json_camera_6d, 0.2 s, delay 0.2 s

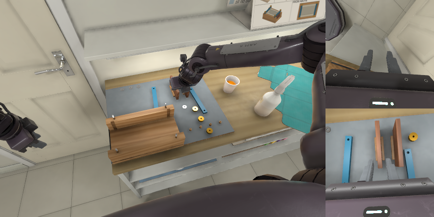R 77 -103 774, -14 12 98, 96 -22 16, 28. L -429 112 549, -5 44 90, -72 -64 28, 32. Base. Head -16 54. Camera 660, 0 -59 -81
{"right": {"position": [0.077, -0.103, 0.774], "rotation": [-0.236, -0.968, 0.087, 0.962, -0.220, 0.161], "gripper": 0.028}, "left": {"position": [-0.429, 0.112, 0.549], "rotation": [-0.695, 0.629, -0.347, -0.717, -0.640, 0.277], "gripper": 0.032}, "base": [0.000, 0.000, 0.000], "head": [-0.280, 0.939]}

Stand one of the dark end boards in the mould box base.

{"right": {"position": [0.075, -0.102, 0.786], "rotation": [-0.233, -0.969, 0.087, 0.963, -0.217, 0.161], "gripper": 0.028}, "left": {"position": [-0.429, 0.111, 0.548], "rotation": [-0.695, 0.629, -0.347, -0.717, -0.639, 0.277], "gripper": 0.032}, "base": [0.000, 0.000, 0.000], "head": [-0.280, 0.939]}
